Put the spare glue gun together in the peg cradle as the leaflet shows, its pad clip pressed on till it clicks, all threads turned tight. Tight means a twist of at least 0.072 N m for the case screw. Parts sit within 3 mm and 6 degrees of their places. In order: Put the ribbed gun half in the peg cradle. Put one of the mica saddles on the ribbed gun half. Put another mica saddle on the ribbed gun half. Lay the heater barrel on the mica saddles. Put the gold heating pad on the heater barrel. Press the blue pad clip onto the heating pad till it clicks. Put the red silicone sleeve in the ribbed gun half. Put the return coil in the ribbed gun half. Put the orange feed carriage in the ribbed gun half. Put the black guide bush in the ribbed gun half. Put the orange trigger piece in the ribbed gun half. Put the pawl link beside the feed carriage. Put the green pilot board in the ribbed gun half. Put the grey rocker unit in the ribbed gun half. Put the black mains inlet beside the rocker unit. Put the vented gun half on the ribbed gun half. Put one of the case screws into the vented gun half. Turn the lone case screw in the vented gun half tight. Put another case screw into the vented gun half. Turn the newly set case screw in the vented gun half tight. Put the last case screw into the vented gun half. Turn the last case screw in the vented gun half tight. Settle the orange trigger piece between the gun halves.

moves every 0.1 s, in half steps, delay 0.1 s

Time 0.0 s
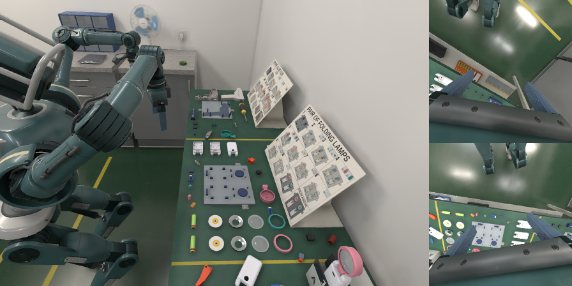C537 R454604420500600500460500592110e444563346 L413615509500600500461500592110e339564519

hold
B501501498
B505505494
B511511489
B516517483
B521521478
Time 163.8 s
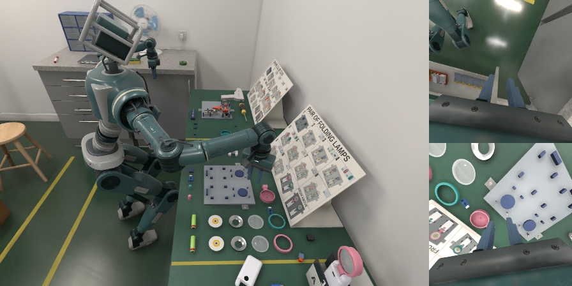C537 R543654397501600502413500549026e470613381 L406646619500600500492500600027e334611614

B491468500
B491466500
B490464500
B490463500
B490463500
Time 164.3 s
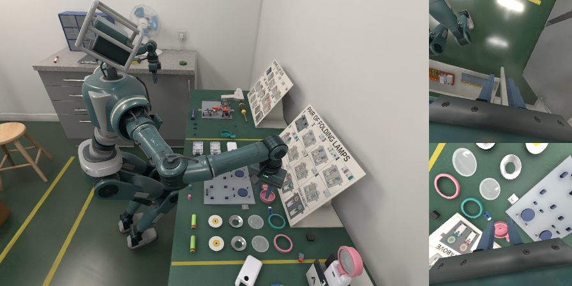C537 R548654379501600502413500549026e474613363 L411645601500600500492500600027e339611596

B490463500
B490464500
B490466500
B491469500
B492471500
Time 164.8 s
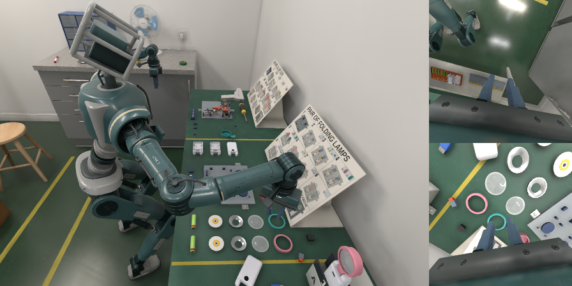C537 R553654359501600502413500549026e480613344 L416645581500600500492500600027e344611577

B493474500
B494478500
B495483500
B496487500
B498492500
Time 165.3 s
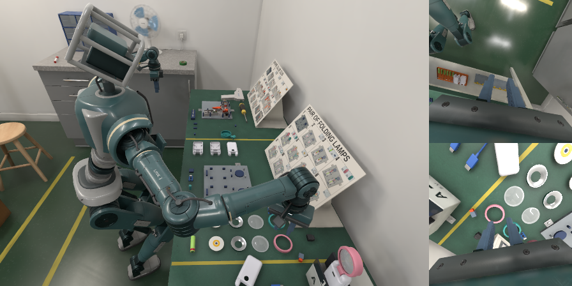C537 R557654346501600502413500549026e483613330 L420645568500600500492500600027e348611563

hold
hold
hold
hold
hold
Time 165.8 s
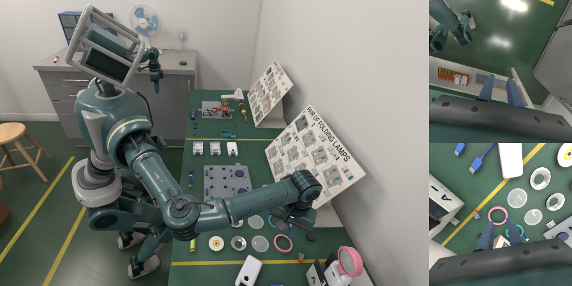C537 R557654344501600502413500549026e484613329 L420645566500600500492500600027e348611561

R516500490
R533500478
R556502466
R568504458497500500500
R555514465
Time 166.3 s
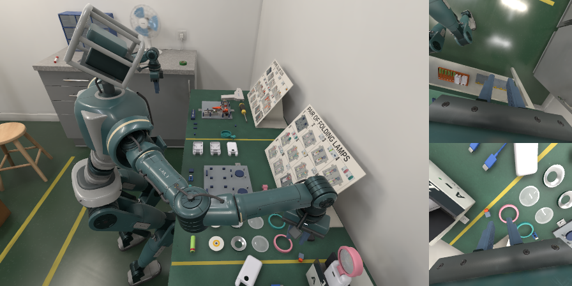C537 R566654339500600502413499549026e489611333 L420645566500600500492500600027e348611561

R532524480
R515520491
R505510497
hold
hold
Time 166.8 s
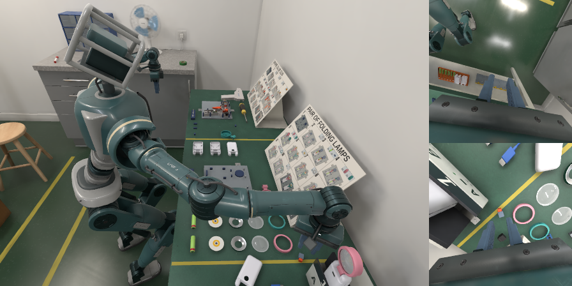C537 R572658335500600501413500549026e497609340 L420645566500600500492500600027e348611561

hold
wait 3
R497502500500492500500
R494508501500486500500
R496522499500490500500
R500536500500496500500
